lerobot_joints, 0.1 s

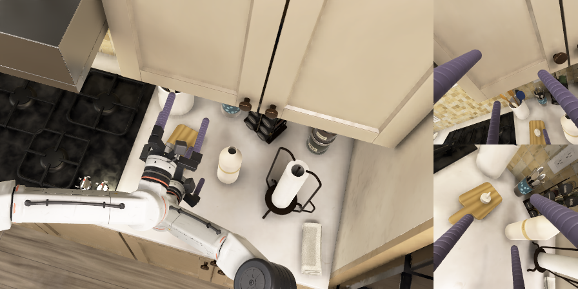R joints 122 24 46 111 26 67 5, 722 -86 174, 81 -4 -59, 59 -3 81, 116. L joints 140 11 67 99 18 86 65, 708 -78 575, 100 0 0, 0 -97 -26, 116. Torso joints 831. Camera 227 -258 1582, 39 7 -92, 27 -96 4
{"right_j1.pos": 121.6, "right_j2.pos": 23.7, "right_j3.pos": 45.9, "right_j4.pos": 111.3, "right_j5.pos": 25.5, "right_j6.pos": 66.7, "right_j7.pos": 4.8, "right_grip.pos": 100, "left_j1.pos": 140.0, "left_j2.pos": 10.6, "left_j3.pos": 66.6, "left_j4.pos": 99.3, "left_j5.pos": 18.2, "left_j6.pos": 85.7, "left_j7.pos": 65.1, "left_grip.pos": 100, "t1.pos": 830.8}

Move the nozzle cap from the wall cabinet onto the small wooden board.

{"right_j1.pos": 121.6, "right_j2.pos": 23.7, "right_j3.pos": 45.9, "right_j4.pos": 111.2, "right_j5.pos": 25.5, "right_j6.pos": 66.6, "right_j7.pos": 4.8, "right_grip.pos": 100, "left_j1.pos": 140.8, "left_j2.pos": 12.7, "left_j3.pos": 66.5, "left_j4.pos": 101.1, "left_j5.pos": 18.6, "left_j6.pos": 85.7, "left_j7.pos": 64.5, "left_grip.pos": 100, "t1.pos": 830.6}
